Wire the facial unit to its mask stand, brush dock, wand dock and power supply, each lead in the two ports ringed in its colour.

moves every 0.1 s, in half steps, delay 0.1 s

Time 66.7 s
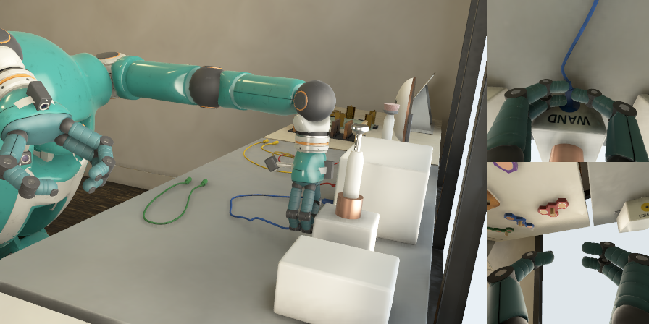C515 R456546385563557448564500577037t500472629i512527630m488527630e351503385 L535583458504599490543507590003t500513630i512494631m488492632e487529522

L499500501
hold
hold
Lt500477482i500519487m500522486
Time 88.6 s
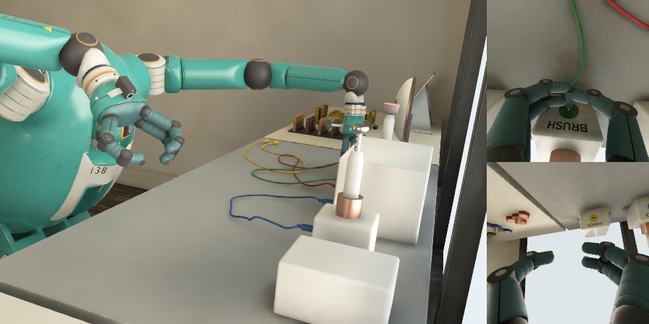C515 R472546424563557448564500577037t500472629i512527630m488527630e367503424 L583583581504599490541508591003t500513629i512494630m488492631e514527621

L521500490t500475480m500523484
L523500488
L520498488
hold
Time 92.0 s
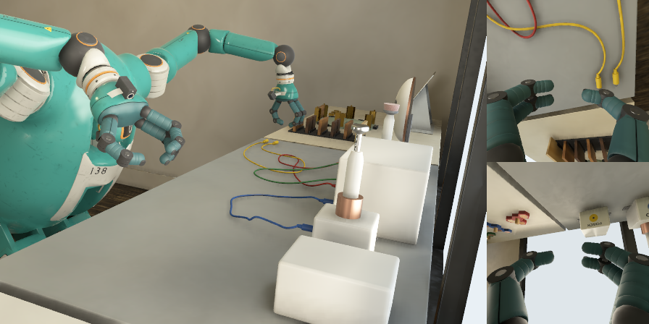C515 R472546424563557448564500577037t500472629i512527630m488527630e367503424 L541572664514599505424507565037t500528629i512473630m488473630e459504677

L476522553501468501500
L488520527501484501500
L496514510500494500500
hold
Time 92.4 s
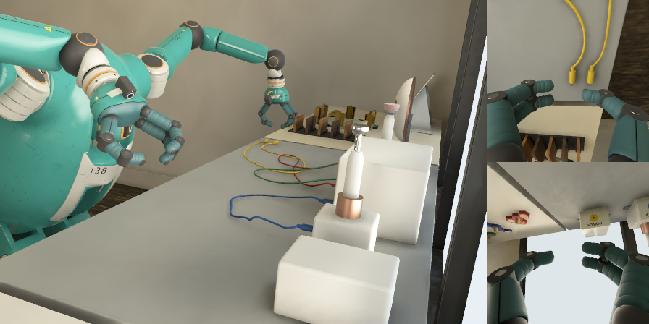C515 R472546423563558448564500577037t500472629i512527630m488527630e367503424 L536577674513599509413507548037t500528629i512473630m488473630e456503677

hold
L500498500
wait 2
L500518500504500510500t500496500i500505500m500505500
L500536497509498520500
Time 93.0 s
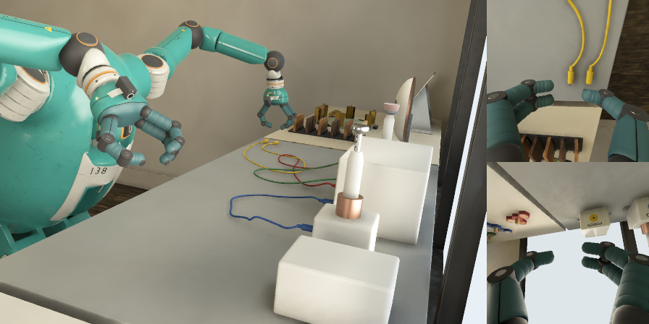C515 R472546423563558448564500577037t500472629i512527630m488527630e367503424 L536577674512599509413507548037t500528629i512473630m488473630e457503677

L500548497509498525500t500496500i500505500
L499548499507500524500t500497500i500505500m500505500
L499544499506500517500i500505500m500505500
L499534499506500508500t500498500i500505500
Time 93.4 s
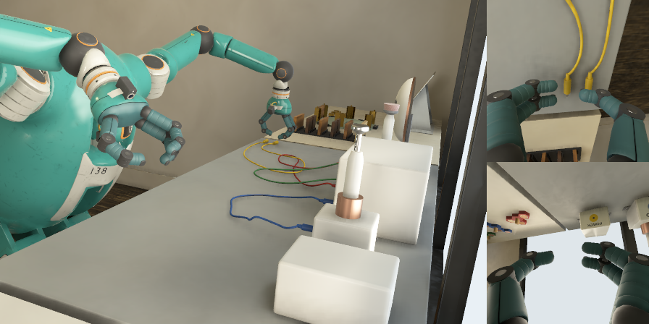C515 R472546423563558448564500577037t500472629i512527630m488527630e367503424 L535587674495599515413489547027t500523629i512479630m488479630e468507674

L499522499503500503500t500497500i500505500m500505500
L500512500t500496500i500505500m500505500
Lt500496500i500505500
Lt500496500i500505500m500505500
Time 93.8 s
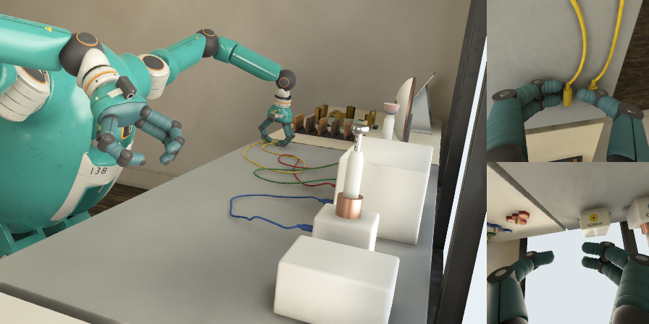C515 R472546423563558448564500577037t500472629i512527630m488527630e367503424 L535591674493598516413486547018t500520629i512485630m488485630e470508674

Lt500496500i500505500m500505500
Lt500496500i500505500m500505500
Lt500496500i500505500m500505500
Lt500496500i500505500m500505500
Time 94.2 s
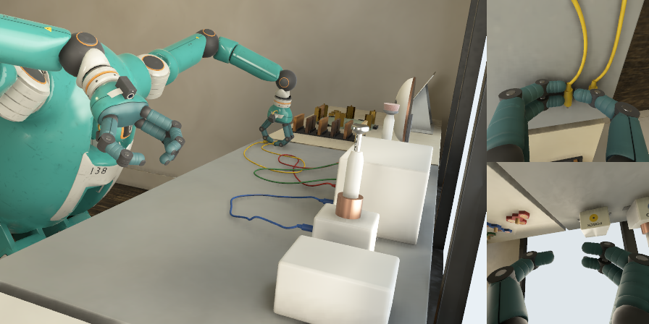C515 R472546423563558448564500577037t500472629i512527630m488527630e367503424 L535591674493598516413486547008t500515630i512491630m488490630e470508674

Lt500500499i500502500m500500501
Lt500497498i500501499m500502499
Lt500496497i500503498m500503498
Lt500495498
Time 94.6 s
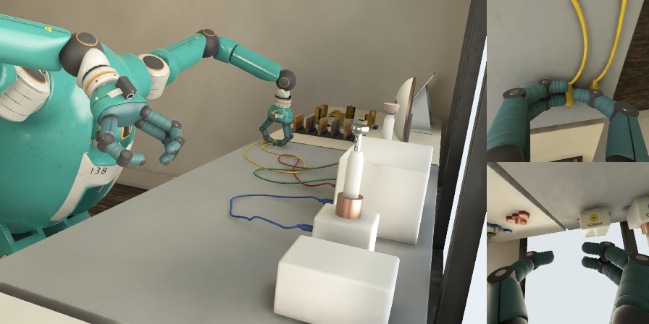C515 R472546423563558448564500577037t500472629i512527630m488527630e367503424 L535591674493598516413486547006t500514629i512493631m488491631e470508674

hold
L500496500m500504498
L499492499t500495498i500504499
L498478484t500494497i500504498m500505497
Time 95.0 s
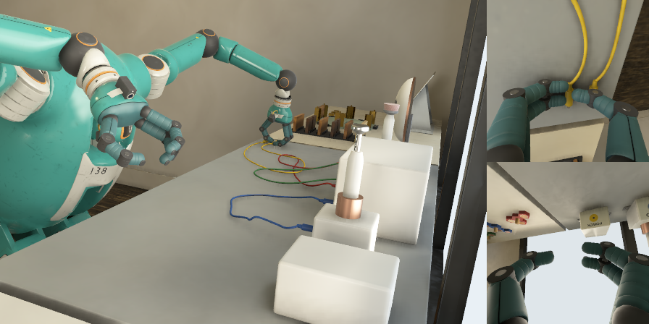C515 R472546423563558448564500577037t500472629i512527630m488527630e367503424 L535591674493598516413486547005t500514630i512493630m488491631e469508674

L498466465500502500500
L498460425499514499500t500493496i500505497m500506497
L497462391497524497500
L497470374497530497500t500492496i500506497m500507497
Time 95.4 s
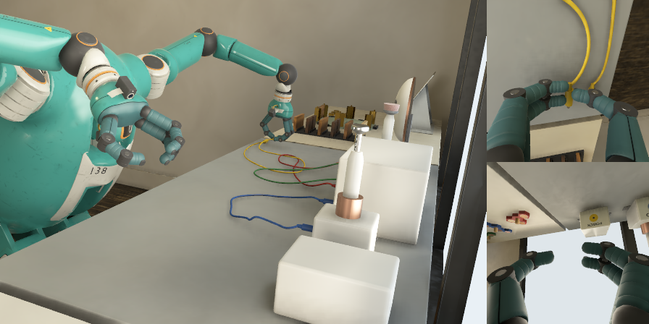C515 R472546424563557448564500577037t500472629i512527630m488527630e367503424 L535584662495599516416487553005t500514630i512493631m488491631e469507674

L496478370497534497500
L497484368496538496500t500491495i500507496m500508496
L497486368494540497500
L499490367494540497500t500490494i500508496m500509495
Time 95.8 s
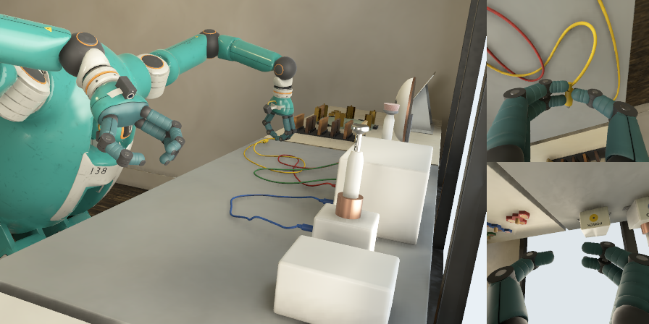C515 R472546423563558448564500577037t500472629i512527630m488527630e367503424 L534579634502599514433490574004t500514630i512493631m488491631e477510671

L499492367494540497500e562522463
L500494368494540497500t500489493i500509495m500510494e567520451
L502494370494540497500e569516441
L500498368493540499500t500487492i500510494m500511494
